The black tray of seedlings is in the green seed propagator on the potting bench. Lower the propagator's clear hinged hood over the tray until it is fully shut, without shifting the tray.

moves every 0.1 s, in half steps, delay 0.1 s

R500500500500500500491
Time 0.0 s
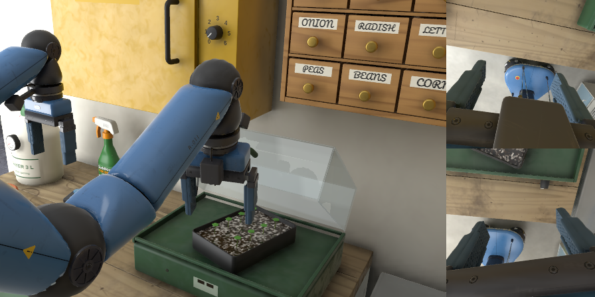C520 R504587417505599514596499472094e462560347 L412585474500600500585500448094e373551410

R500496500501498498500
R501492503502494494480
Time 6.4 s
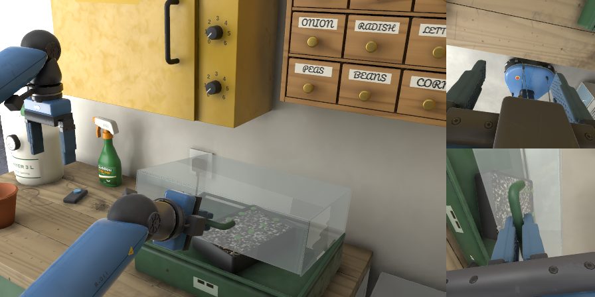C520 R496605438543542580522409536012e438585317 L412585474500600500585500448094e373551410

R494542491504500498500
R494534494503500499500
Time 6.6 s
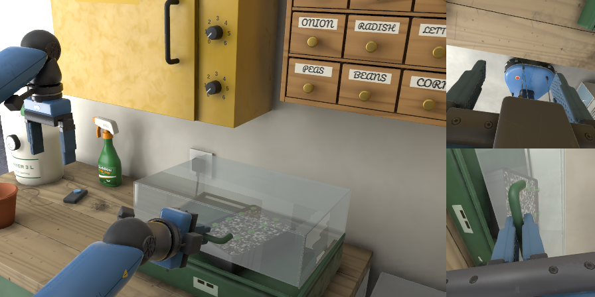C520 R496611436544538581520408533012e437586316 L412585474500600500585500448094e373551410

R496526495
R497516498500500500500
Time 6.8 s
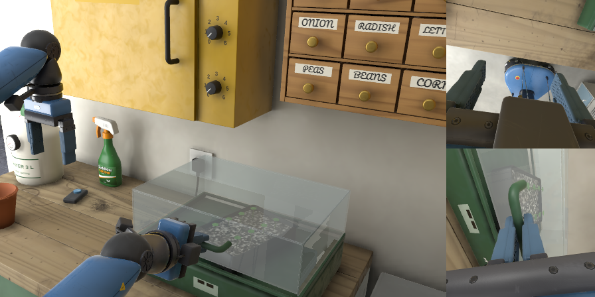C520 R495613436544537582519407532012e437586315 L412585474500600500585500448094e373551410

R498508499
hold
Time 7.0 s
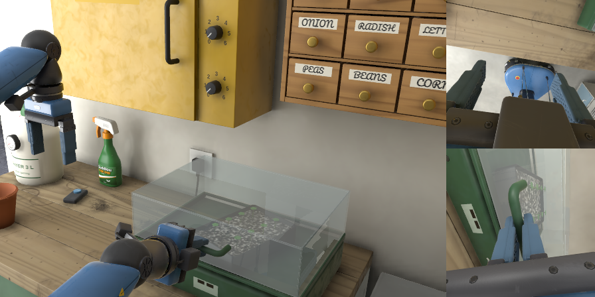C520 R495614436544537582519407532012e437586315 L412585474500600500585500448094e373551410

R498508499499500502500
hold
R498508499499500502520
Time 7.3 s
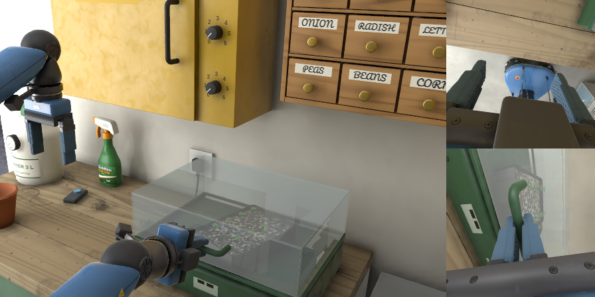C520 R495614436544536582519407531012e437586315 L412585474500600500585500448094e373551410

hold
hold
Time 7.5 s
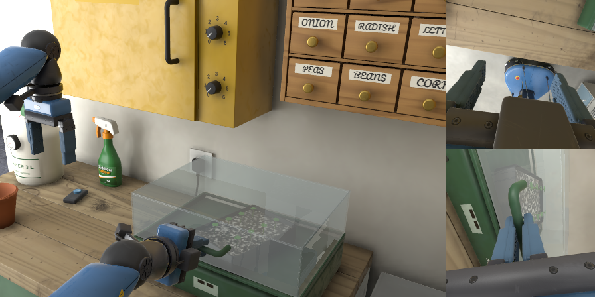C520 R495614436544536582519407531012e437586315 L412585474500600500585500448094e373551410

hold
hold
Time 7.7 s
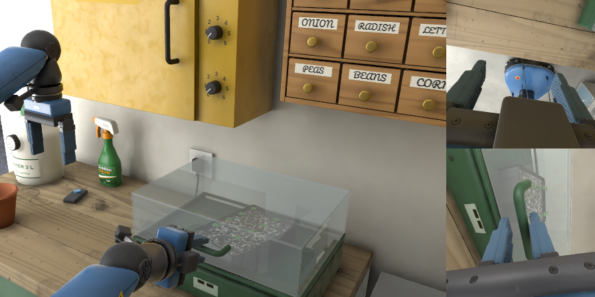C520 R495615436544537582519407532032e437586315 L412585474500600500585500448094e372551410

hold
R499496497
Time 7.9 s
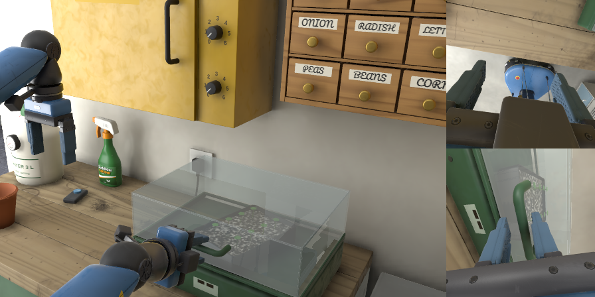C520 R495615436544537582519407532032e437586315 L412585474500600500585500448094e372551410

R495488490
R487478475500500500540
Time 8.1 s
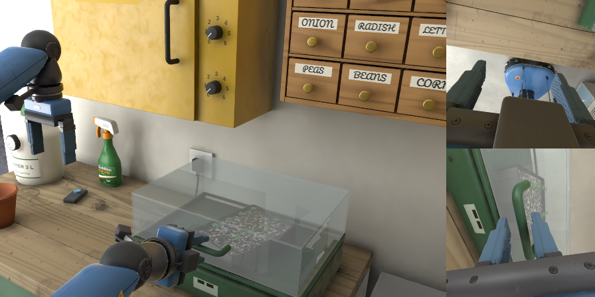C520 R495614435544537582519407532032e436586314 L412585474500600500585500448094e373551410

R477468455500500500540
R467460436500500500540
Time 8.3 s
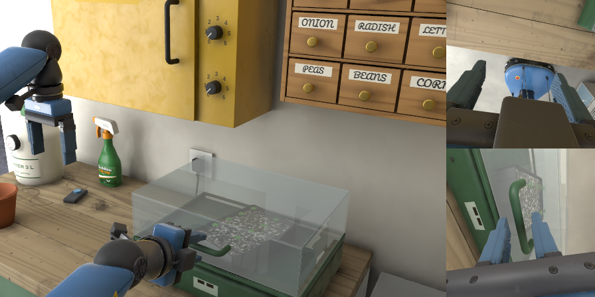C520 R492610430544537582520407532032e434588309 L412585474500600500585500448094e373551410

R463452432500500500540
R465450435500500500533
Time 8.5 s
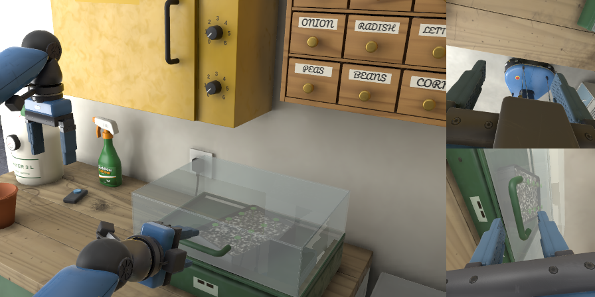C520 R488605422544537582520407532061e430590301 L412585474500600500585500448094e373551410

R475460453
R487476475
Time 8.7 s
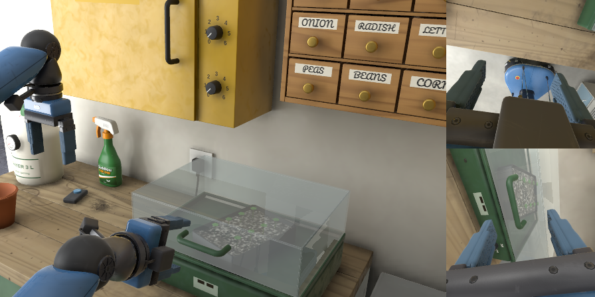C520 R485600416544537582520407532072e428590296 L412585474500600500585500448094e373551410

R496490491
R499498497
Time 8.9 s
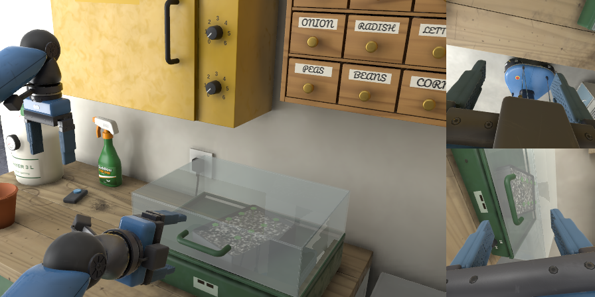C520 R484599415544537582520407532080e428590295 L412585474500600500585500448094e373551410

hold
hold
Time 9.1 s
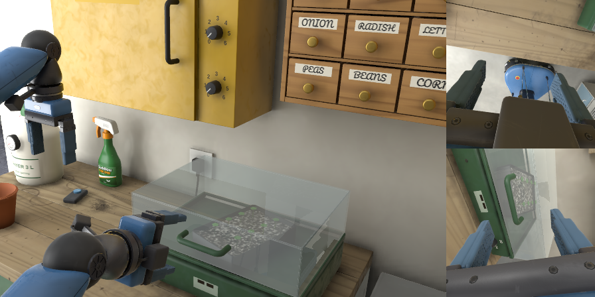C520 R484599415544538582520407532080e427590295 L412585474500600500585500448094e373551410

hold
hold
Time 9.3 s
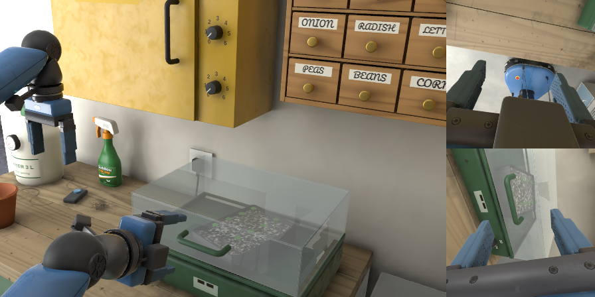C520 R484599415544537582520407532080e427590295 L412585474500600500585500448094e373551410

hold
hold
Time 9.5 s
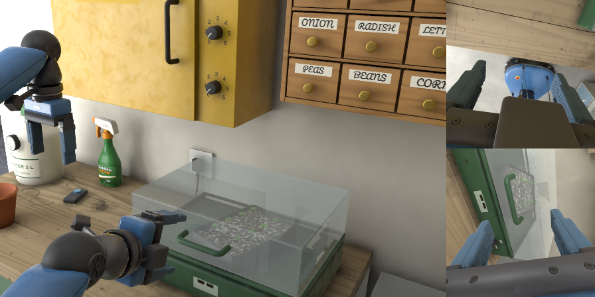C520 R484599415544537582520407532080e427590295 L412585474500600500585500448094e373551410

hold
hold
hold
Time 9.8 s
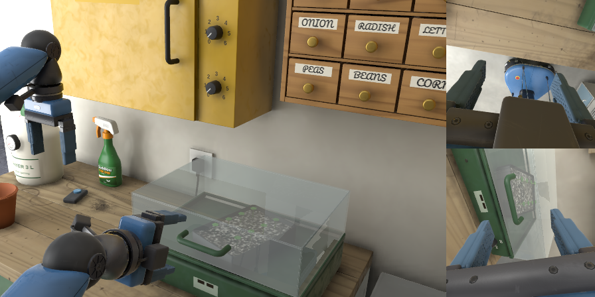C520 R484599415544537582520407532080e427590295 L412585474500600500585500448094e373551410

hold
hold
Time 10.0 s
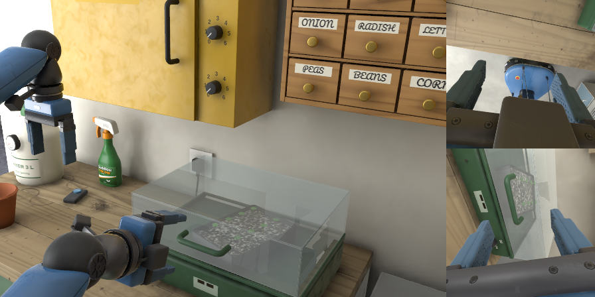C520 R484599415544537582520407532080e427590295 L412585474500600500585500448094e373551410

hold
hold
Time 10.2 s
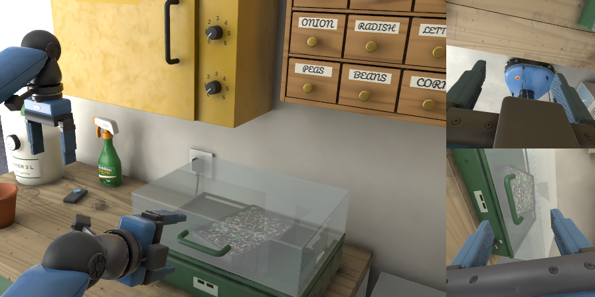C520 R484599415544537582520407532080e427590295 L412585474500600500585500448094e373551410

hold
hold
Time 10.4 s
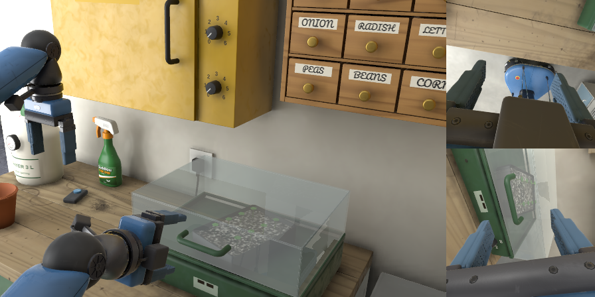C520 R484599415544537582520407532080e427590295 L412585474500600500585500448094e373551410

done
